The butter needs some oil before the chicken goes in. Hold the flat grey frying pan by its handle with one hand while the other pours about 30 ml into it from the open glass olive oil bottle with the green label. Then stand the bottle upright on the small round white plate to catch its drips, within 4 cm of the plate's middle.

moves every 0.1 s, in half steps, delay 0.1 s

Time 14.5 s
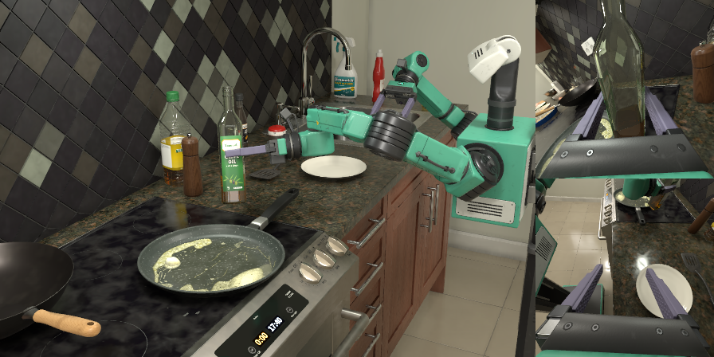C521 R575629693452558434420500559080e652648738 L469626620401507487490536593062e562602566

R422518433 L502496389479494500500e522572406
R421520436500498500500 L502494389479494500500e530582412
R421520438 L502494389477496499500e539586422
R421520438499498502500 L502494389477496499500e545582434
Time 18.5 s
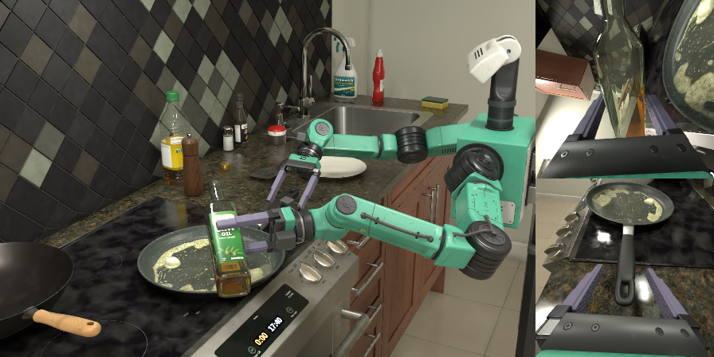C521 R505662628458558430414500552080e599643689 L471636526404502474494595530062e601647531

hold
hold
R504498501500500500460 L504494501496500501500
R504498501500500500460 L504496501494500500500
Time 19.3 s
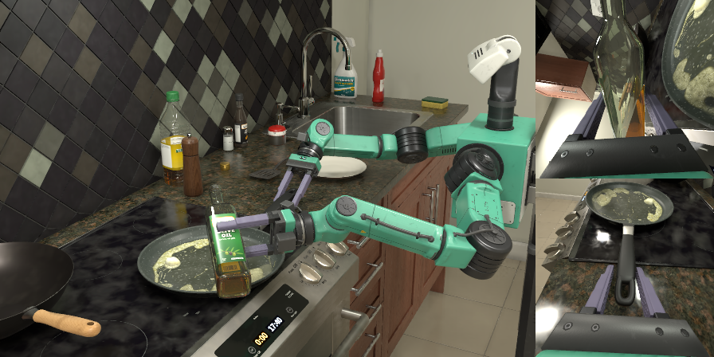C521 R505662628458558430414500552031e599643689 L472638525404502474496597523062e601646531

L505506496485500498500
L506506498487500498500
L506504498487500498500
L504502499487500498500
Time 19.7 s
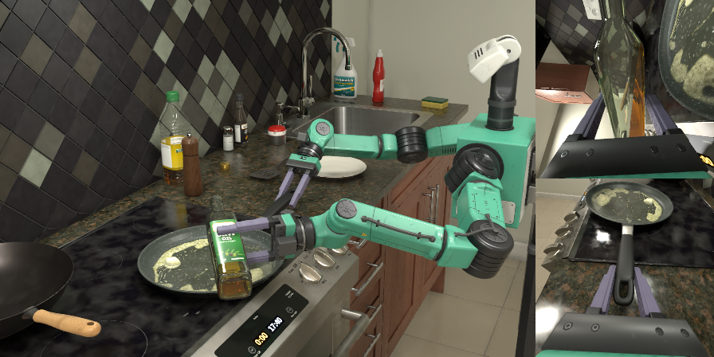C521 R505662628457558430415500552032e599643689 L472640524404501474498599513062e602646531

L504500499487500500500
L504498499489500499500
L504496499492500500500
hold
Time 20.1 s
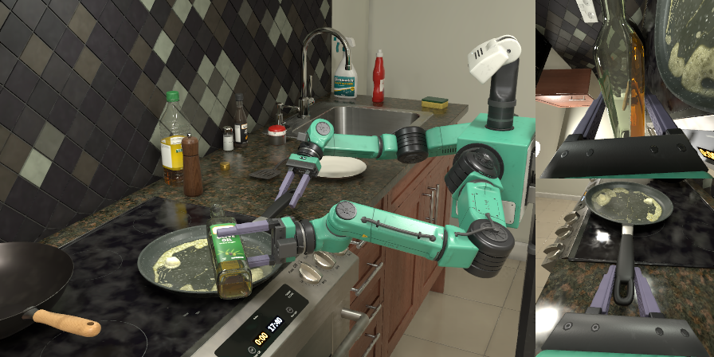C521 R505662628457558430415499552032e599643689 L472641524404501474499600506062e602646531

L504494501498500501500
hold
L505494503498500501500
hold
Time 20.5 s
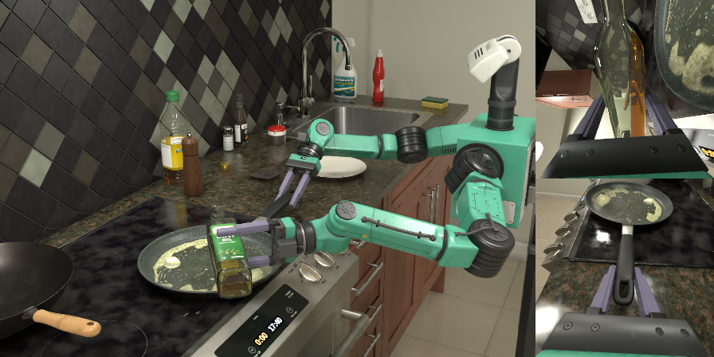C521 R505662628457558430415499552032e599643689 L472641524404500474499600505062e603646531

hold
hold
hold
hold
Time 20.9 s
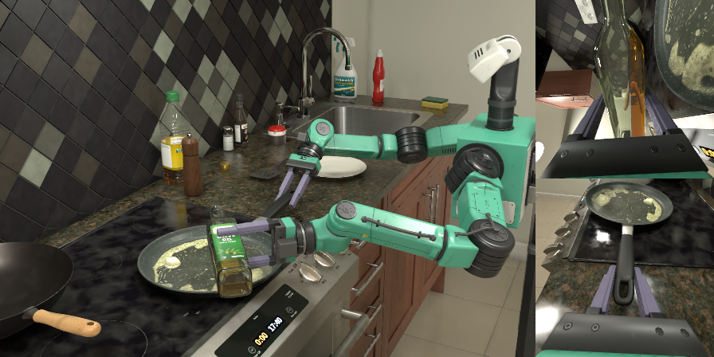C521 R505662628457558430415499552032e599643689 L472641524404500474499600505062e603646531

hold
hold
hold
hold
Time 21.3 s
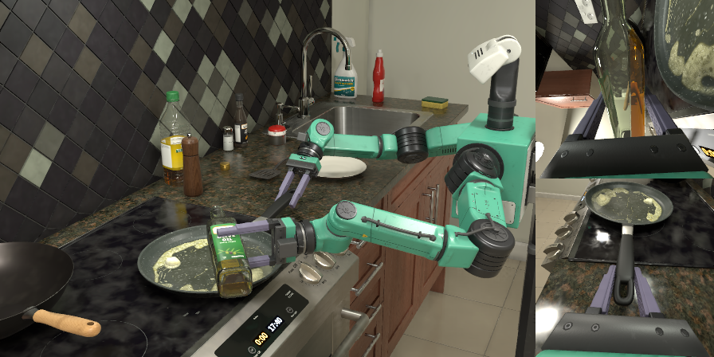C521 R505662628457558430415499552032e599643689 L472641524404500474499600505062e603646531

hold
hold
L502494501498500501500
hold
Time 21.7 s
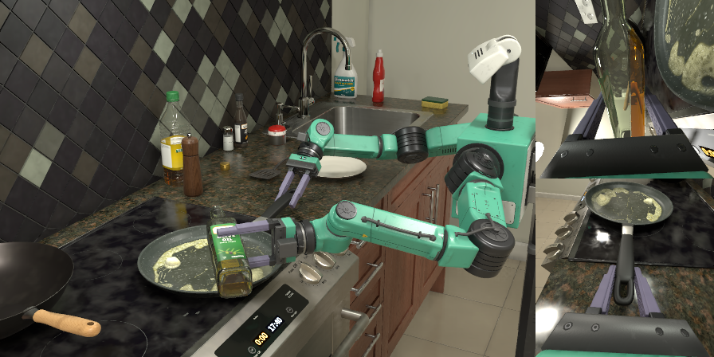C521 R505662628457558430415499552032e599643689 L472641524404500474499600504062e602646531

L504494501496500501500
L504492501496500499500
L504488501496500499500
L504486501494500500500
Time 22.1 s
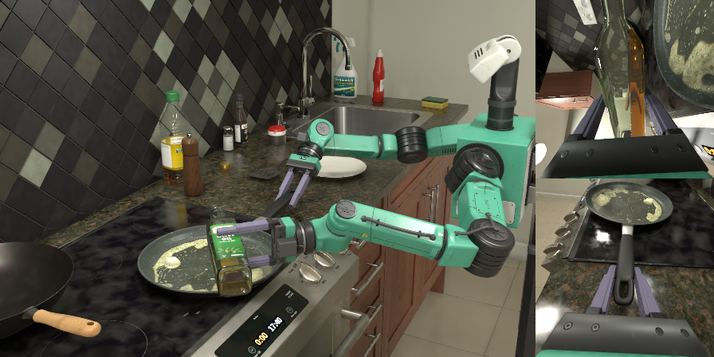C521 R505662628457558430415499552032e599643689 L472640524404501474500600502062e602645531

L504488501494500500500
L502488501494500500500
L502486501e496502501
L504486501496500501500
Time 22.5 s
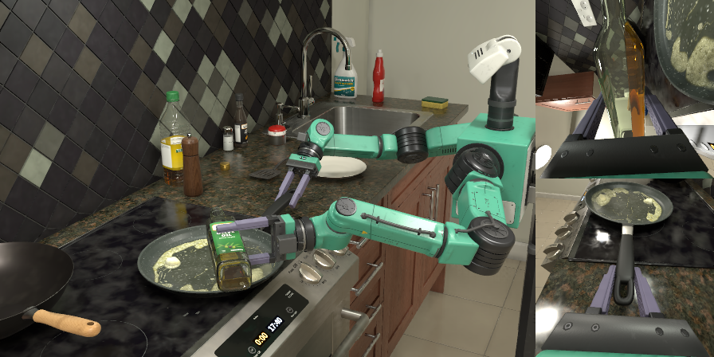C521 R505662628457558430415499552032e599643689 L472638524404500474501600498062e602644531

L504488501494500502500
L504488501
L504488501496500499500
hold
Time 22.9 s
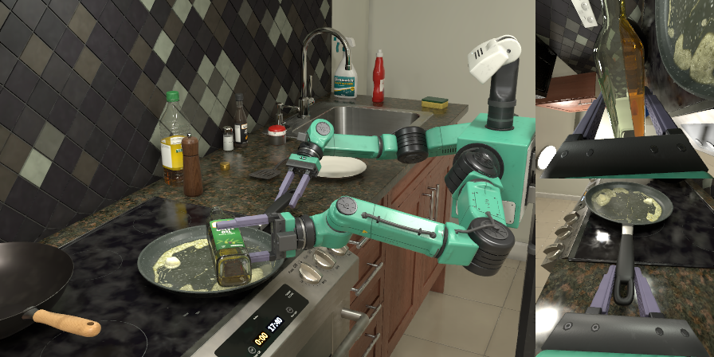C521 R505662628457558430415499552032e599643689 L472637524404500474501600495062e602644530

hold
hold
hold
hold
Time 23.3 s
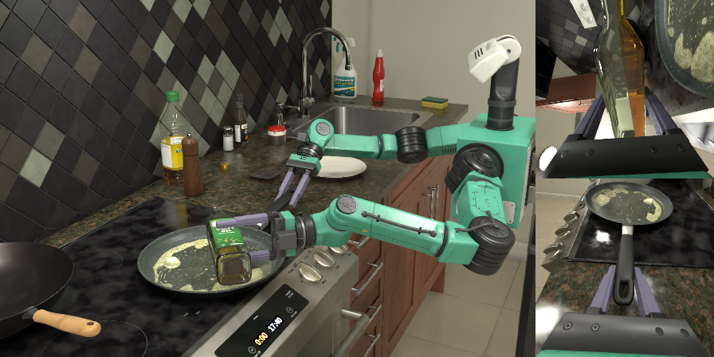C521 R505662628457558430415499552032e599643689 L472637524404500473501600494062e602644530

hold
hold
hold
hold
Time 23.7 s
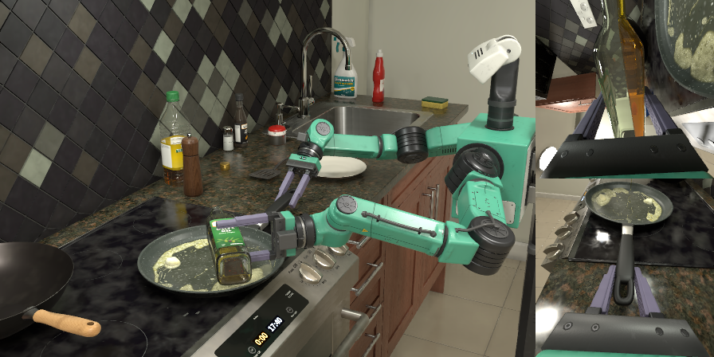C521 R505662628457558430415499552032e599643689 L472637524404500473501600494062e602644530

hold
hold
hold
hold
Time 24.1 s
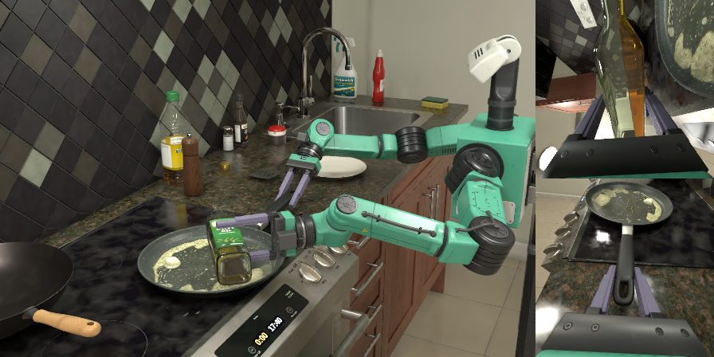C521 R505662628457558430415499552032e599643689 L472637524404500473501600494062e602644530

hold
hold
hold
hold
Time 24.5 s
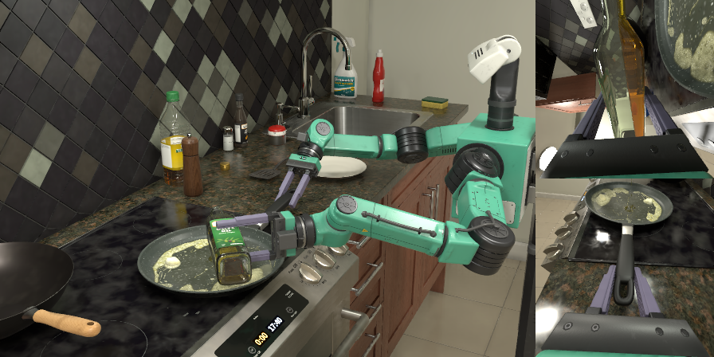C521 R505662628457558430415499552032e599643689 L472637524404500473501600494062e602644530

hold
hold
hold
hold
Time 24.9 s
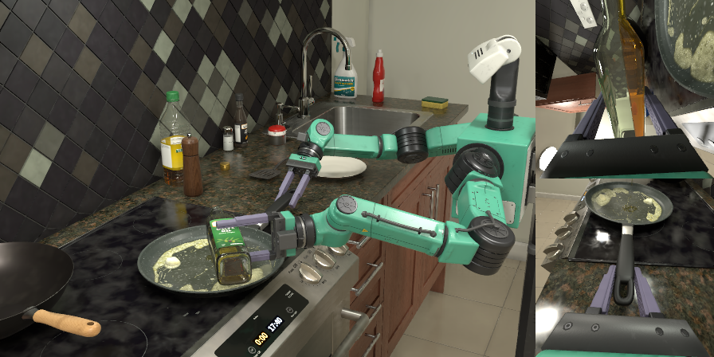C521 R505662628457558430415499552032e599643689 L472637524404500473501600494062e602644530

hold
hold
hold
L503492503
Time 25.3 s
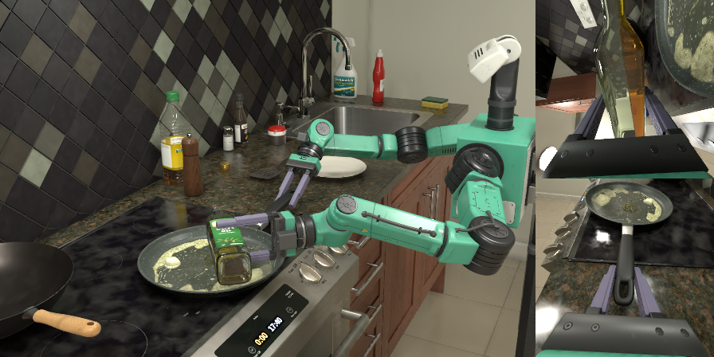C521 R505662628457558430415499552032e599643689 L472637524404500473501600494062e602644530

hold
L504492501498500501500
hold
L504492501498500501500
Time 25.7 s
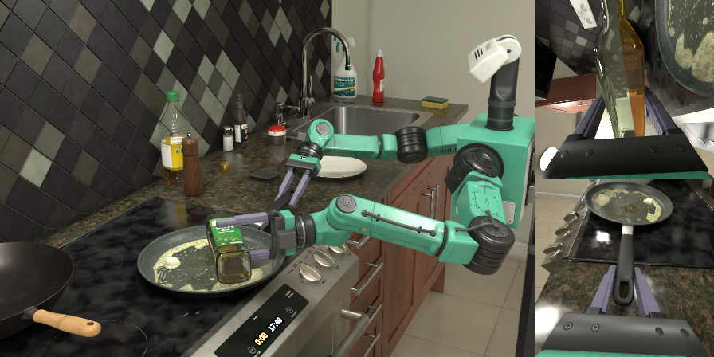C521 R505662628457558430415499552032e599643689 L472637524404500473502600493062e602644530

hold
hold
hold
hold
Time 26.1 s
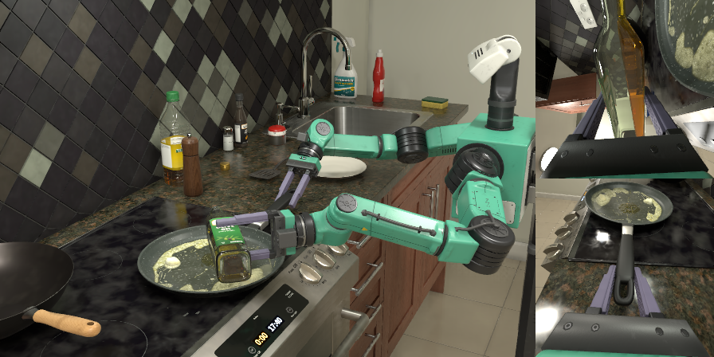C521 R505662628457558430415499552032e599643689 L472636524404500473502600493062e602643530

hold
hold
hold
hold
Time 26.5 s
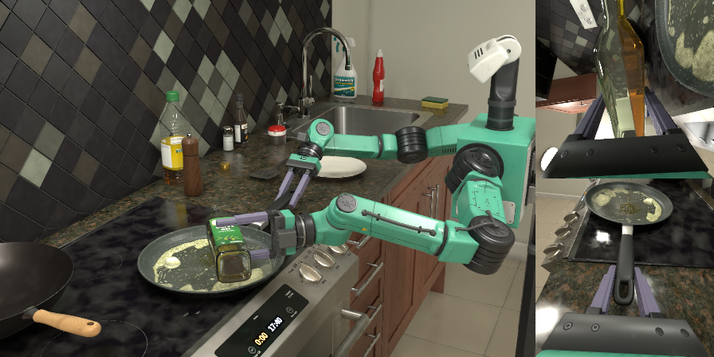C521 R505662628457558430415499552032e599643689 L472636524404500474502600493062e602643530

hold
hold
hold
hold
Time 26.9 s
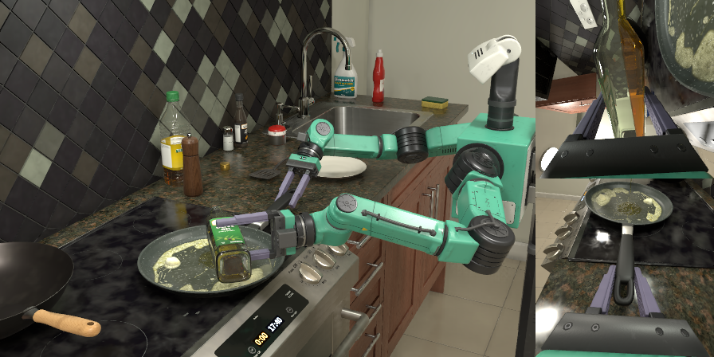C521 R505662628457558430415499552032e599643689 L472636524404500473502600493062e602643530

hold
hold
hold
hold
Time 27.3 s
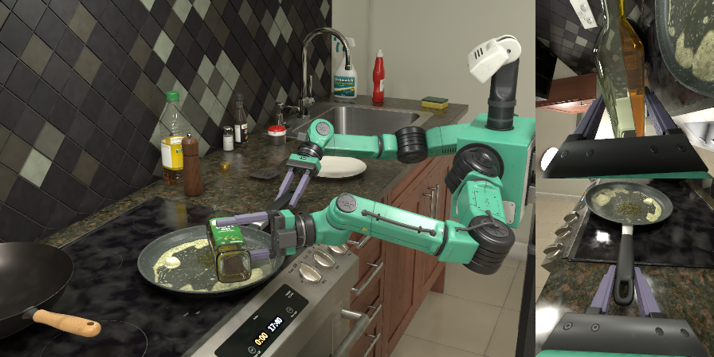C521 R505662628457558430415499552032e599643689 L472636524404500473502600493062e602643530

hold
hold
hold
hold
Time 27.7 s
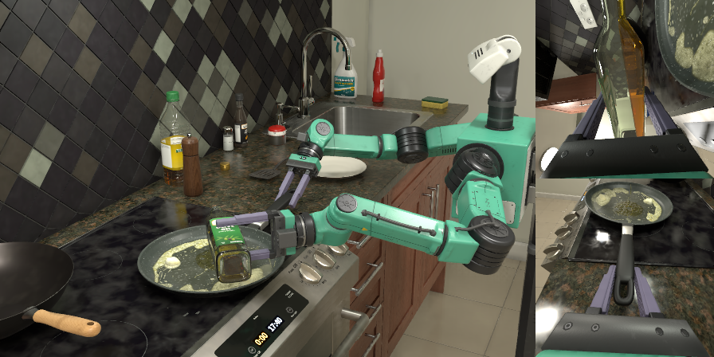C521 R505662628457558430415499552032e599643689 L472636524404500473502600493062e602643530

hold
hold
hold
hold
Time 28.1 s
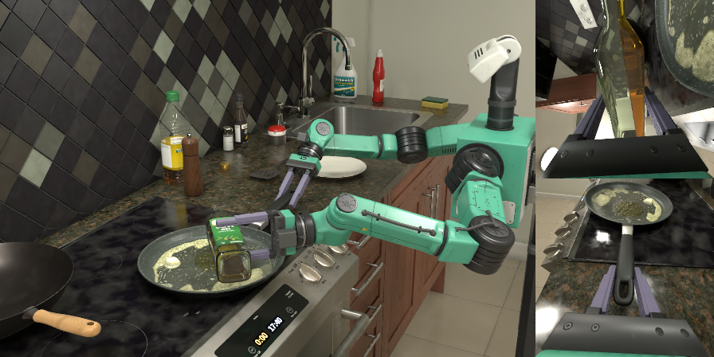C521 R505662628457558430415499552032e599643689 L472636524404500473502600493062e602643530

hold
hold
hold
hold
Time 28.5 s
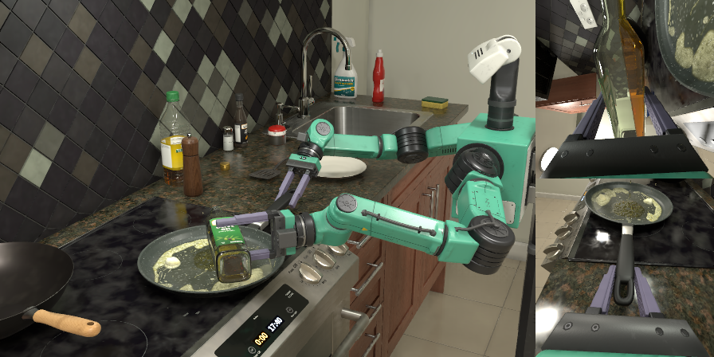C521 R505662628457558430415499552032e599643689 L472636524404500473502600493062e602643530

hold
hold
hold
hold
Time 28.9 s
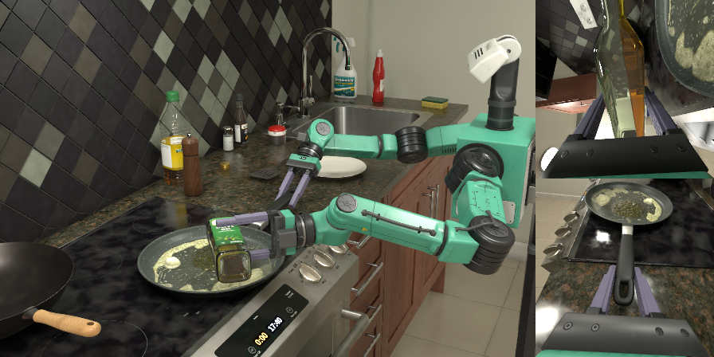C521 R505662628457558430415499552032e599643689 L472636524404500473502600493062e602643530

hold
hold
hold
hold
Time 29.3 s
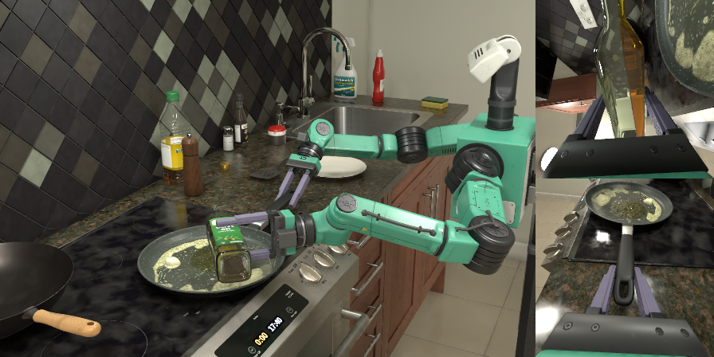C521 R505662628457558430415499552032e599643689 L472636524404500473502600493062e602643530

hold
hold
hold
hold
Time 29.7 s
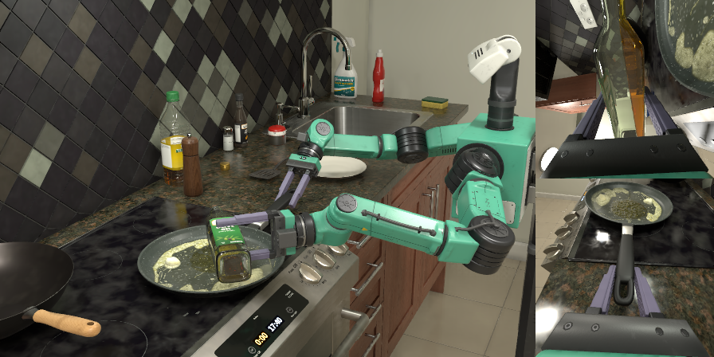C521 R505662628457558430415499552032e599643689 L472636524404500473502600493062e602643530

hold
hold
hold
hold
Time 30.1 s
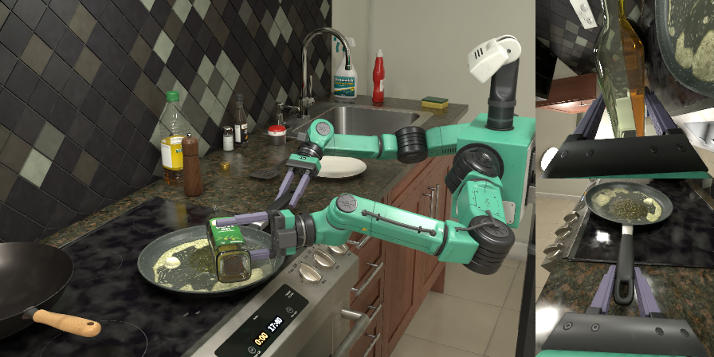C521 R505662628457558430415499552032e599643689 L472636524404500473502600493062e602643530

hold
hold
hold
hold
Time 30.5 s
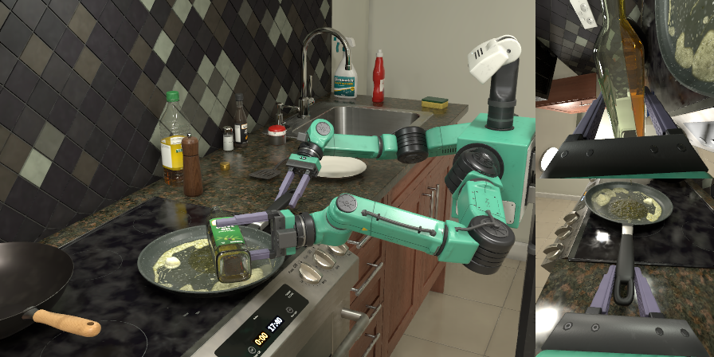C521 R505662628457558430415499552032e599643689 L472636524404500473502600493062e602643530

hold
hold
hold
L504500501502500501500
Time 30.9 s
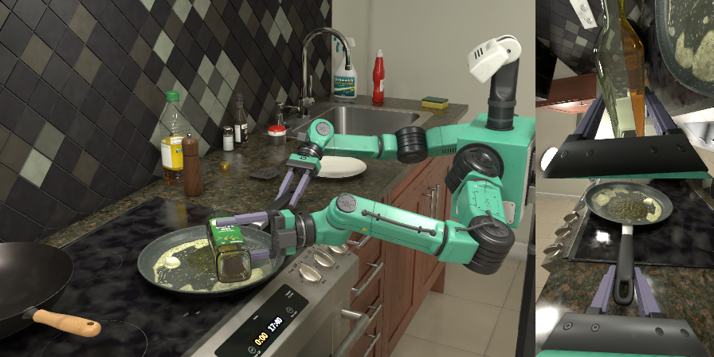C521 R505662628457558430415499552032e599643689 L472636524404500473502600493062e602643530

L504506501507500502500
L504512501511500503500
L504516501516500504500
L504510501514500504500
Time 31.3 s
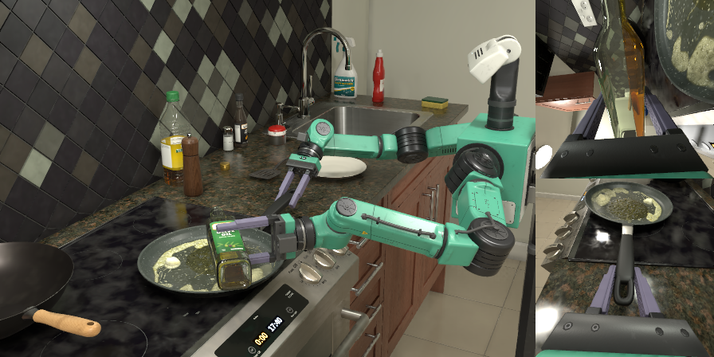C521 R505662628457558430415499552032e599643689 L472640524404500473500600502062e602646531

L504502501509500502500
L505496503504500501500
hold
L502496501
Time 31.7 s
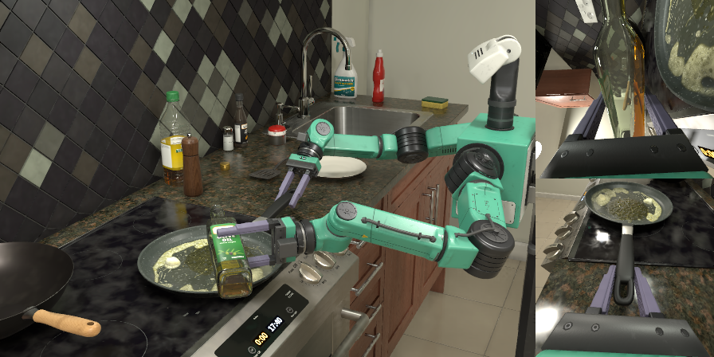C521 R505662628457558430415499552032e599643689 L472641524404501473499600506062e602646531

hold
hold
hold
hold
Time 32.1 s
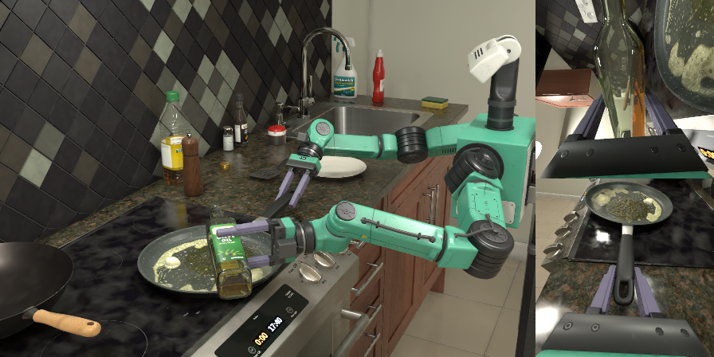C521 R505662628457558430415499552032e599643689 L472641524404501473499600506062e602646531

L504494501
hold
hold
hold
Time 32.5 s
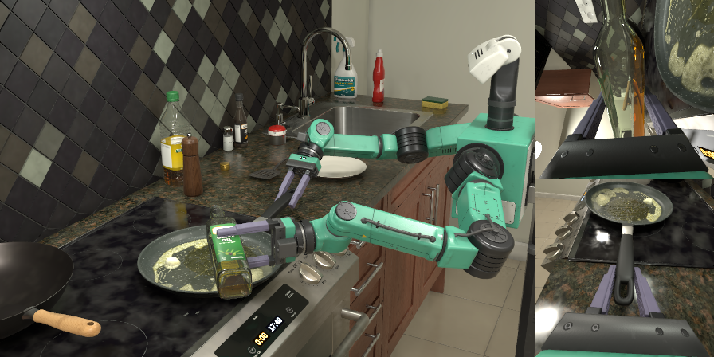C521 R505662628457558430415499552032e599643689 L472641524404501473499600506062e602646531

hold
hold
hold
hold
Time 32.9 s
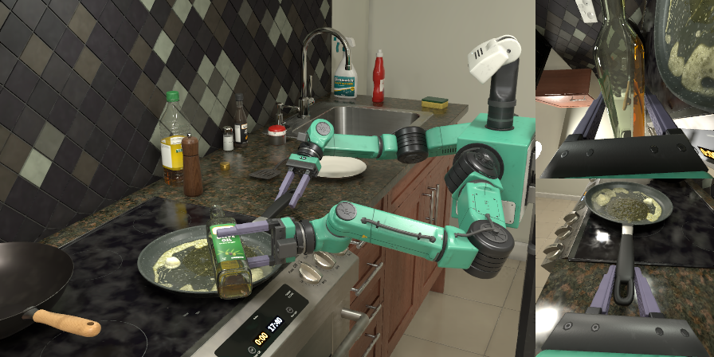C521 R505662628457558430415499552032e599643689 L472641524404501473499600506062e602646531

hold
hold
hold
hold
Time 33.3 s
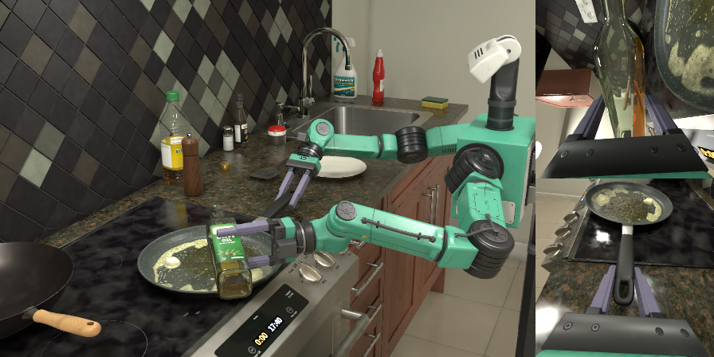C521 R505662628457558430415499552032e599643689 L472641524404501473499600506062e602646531

hold
hold
hold
hold
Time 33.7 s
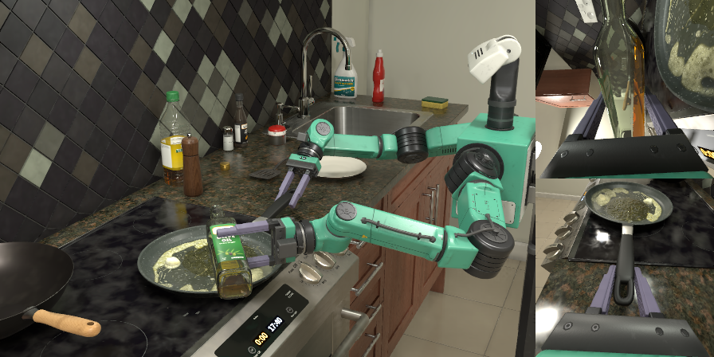C521 R505662628457558430415499552032e599643689 L472641524404501473499600506062e602646531

hold
hold
hold
hold
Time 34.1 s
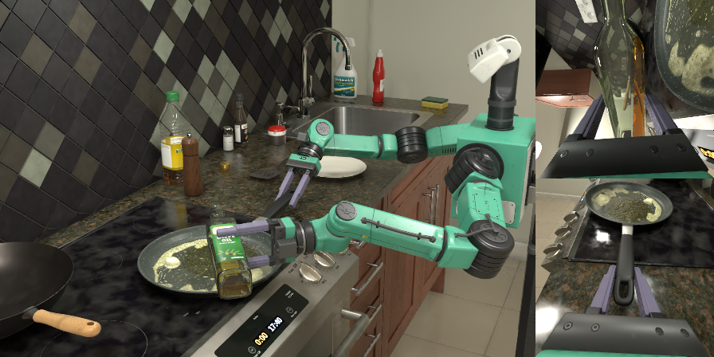C521 R505662628457558430415499552032e599643689 L472641524404501473499600506062e602646531

hold
hold
hold
hold
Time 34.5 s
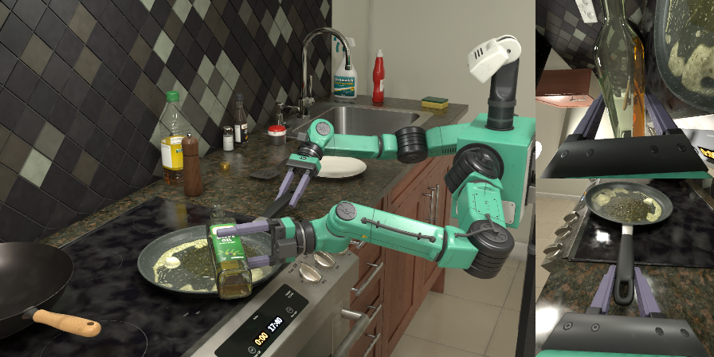C521 R505662628457558430415499552032e599643689 L472641524404501473499600506062e602646531

hold
hold
hold
hold
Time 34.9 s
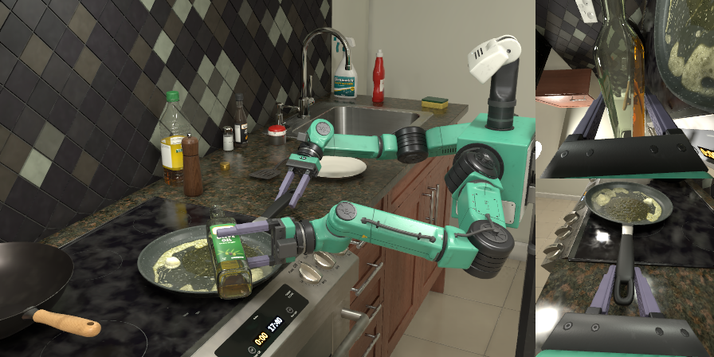C521 R505662628457558430415499552032e599643689 L472641524404501473499600506062e602646531

hold
hold
hold
hold
